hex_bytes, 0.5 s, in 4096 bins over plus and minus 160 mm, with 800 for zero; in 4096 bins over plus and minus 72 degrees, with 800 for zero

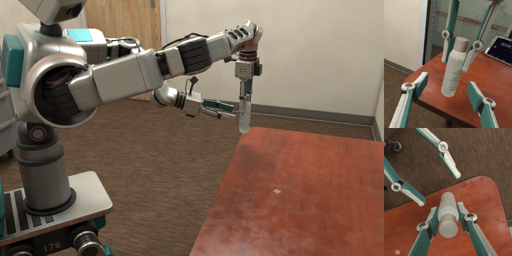R 196 539 1330, 0 100 0, 45 0 89, 37. L 140 573 1340, 96 27 -1, -1 -1 -100, 81. Camera 700, 0 43 90, 100 1 0

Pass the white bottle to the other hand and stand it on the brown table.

4A83F681B8018077EECFE8017EE67580080080070C
